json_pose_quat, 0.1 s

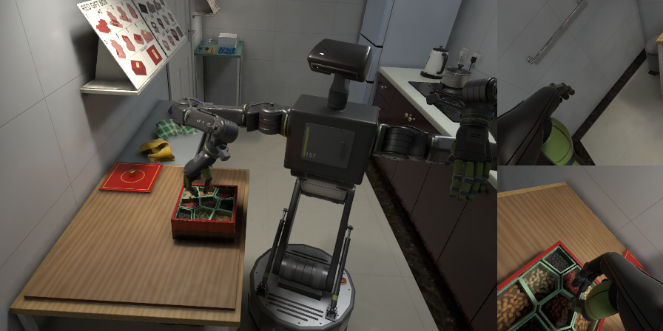R 353 -348 138, -4 11 -99, 53 -84 -11, 14, tips 15 32 125, 24 61 125, 6 61 125, -10 40 63, -21 39 59. L 301 329 343, -1 1 -100, -100 0 1, 96, tips 15 30 113, 21 -123 113, 4 -124 114, -12 -124 110, -29 -119 91. Base. Camera 1121 78 798, -80 -28 -54, -35 93 4
{"right": {"position": [0.353, -0.348, 0.138], "rotation": [0.056, -0.959, -0.277, 0.004], "gripper": 0.014, "thumb": [0.015, 0.032, 0.125], "index": [0.024, 0.061, 0.125], "middle": [0.006, 0.061, 0.125], "ring": [-0.010, 0.040, 0.063], "little": [-0.021, 0.039, 0.059]}, "left": {"position": [0.301, 0.329, 0.343], "rotation": [0.000, 0.707, -0.707, -0.007], "gripper": 0.096, "thumb": [0.015, 0.030, 0.113], "index": [0.021, -0.123, 0.113], "middle": [0.004, -0.124, 0.114], "ring": [-0.012, -0.124, 0.110], "little": [-0.029, -0.119, 0.091]}, "base": [0.000, 0.000, 0.000]}

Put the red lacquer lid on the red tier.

{"right": {"ring": [-0.010, 0.040, 0.065]}, "left": {"middle": [0.004, -0.123, 0.115], "ring": [-0.013, -0.124, 0.111], "little": [-0.029, -0.120, 0.090]}, "base": [0.000, 0.000, -0.004]}
